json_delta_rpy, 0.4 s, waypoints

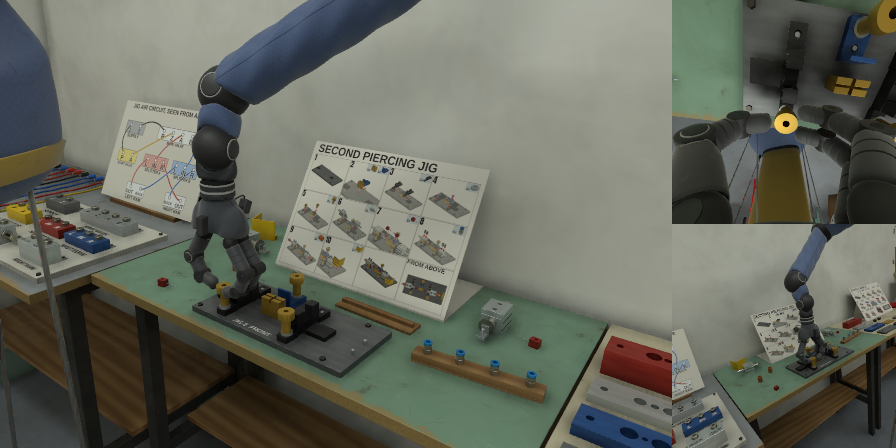R 512 -165 59, 0 -1 -100, -28 -96 1, 29, tips 0 -26 159, 15 25 160, -15 25 160. Base. Camera -317 -604 521, 91 25 -34, 27 -96 2

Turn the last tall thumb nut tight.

{"arm": {"position": {"x": -1.9, "y": 0.6, "z": 0.3}, "rotation": {"roll": 0.2, "pitch": 0.5, "yaw": 41.7}, "thumb": {"thumb_x": 0.0, "thumb_y": 0.1, "thumb_z": 0.0}, "index": {"index_x": 0.0, "index_y": -0.1, "index_z": -0.7}, "middle": {"middle_x": 0.0, "middle_y": 0.4, "middle_z": -0.2}}}
